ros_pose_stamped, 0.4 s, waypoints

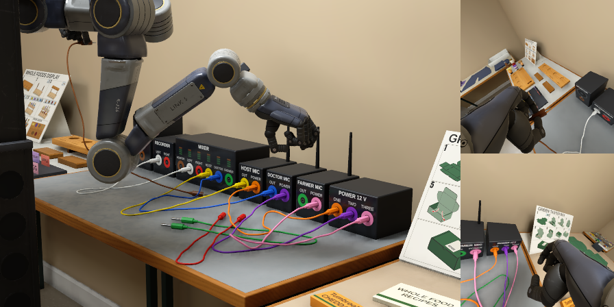R 358 -422 212, 24 4 -97, 71 -69 15, 12, tips 17 28 106, 17 66 107, 6 43 74, -10 40 66, -21 39 60. L 304 362 403, 21 -5 -98, -18 -98 1, 0, tips 18 -36 106, 18 -57 108, 6 -45 62, -10 -43 56, -22 -42 51. Base. Camera -671 -1445 504, 63 75 -20, 77 -64 0
right_pose: {position: {x: 0.3583, y: -0.4223, z: 0.2116}, orientation: {x: 0.910, y: 0.394, z: 0.121, w: 0.032}}
right_gripper: {position: 0.0120}
right_thumb: {thumb_x: 0.0173, thumb_y: 0.0278, thumb_z: 0.1058}
right_index: {index_x: 0.0174, index_y: 0.0663, index_z: 0.1074}
right_middle: {middle_x: 0.0065, middle_y: 0.0433, middle_z: 0.0740}
right_ring: {ring_x: -0.0101, ring_y: 0.0401, ring_z: 0.0661}
right_little: {little_x: -0.0211, little_y: 0.0395, little_z: 0.0597}
left_pose: {position: {x: 0.3038, y: 0.3625, z: 0.4033}, orientation: {x: 0.990, y: -0.088, z: 0.105, w: 0.016}}
left_gripper: {position: 0.0003}
left_thumb: {thumb_x: 0.0183, thumb_y: -0.0356, thumb_z: 0.1056}
left_index: {index_x: 0.0184, index_y: -0.0570, index_z: 0.1078}
left_middle: {middle_x: 0.0063, middle_y: -0.0447, middle_z: 0.0625}
left_ring: {ring_x: -0.0102, ring_y: -0.0433, ring_z: 0.0557}
left_little: {little_x: -0.0221, little_y: -0.0422, little_z: 0.0505}
base: {forward: 0.0000, left: 0.0000, turn_left: 0.000}

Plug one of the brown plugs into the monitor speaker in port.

right_pose: {position: {x: 0.3579, y: -0.4228, z: 0.2115}, orientation: {x: 0.910, y: 0.394, z: 0.120, w: 0.032}}
right_gripper: {position: 0.0125}
right_thumb: {thumb_x: 0.0174, thumb_y: 0.0278, thumb_z: 0.1058}
right_index: {index_x: 0.0169, index_y: 0.0660, index_z: 0.1073}
right_middle: {middle_x: 0.0064, middle_y: 0.0434, middle_z: 0.0742}
right_ring: {ring_x: -0.0101, ring_y: 0.0400, ring_z: 0.0655}
right_little: {little_x: -0.0217, little_y: 0.0393, little_z: 0.0591}
left_pose: {position: {x: 0.2978, y: 0.3710, z: 0.4106}, orientation: {x: 0.994, y: -0.003, z: 0.109, w: -0.001}}
left_gripper: {position: 0.0000}
left_thumb: {thumb_x: 0.0211, thumb_y: -0.0579, thumb_z: 0.0904}
left_index: {index_x: 0.0245, index_y: -0.0330, index_z: 0.0888}
left_middle: {middle_x: 0.0063, middle_y: -0.0448, middle_z: 0.0624}
left_ring: {ring_x: -0.0105, ring_y: -0.0426, ring_z: 0.0559}
left_little: {little_x: -0.0216, little_y: -0.0417, little_z: 0.0508}
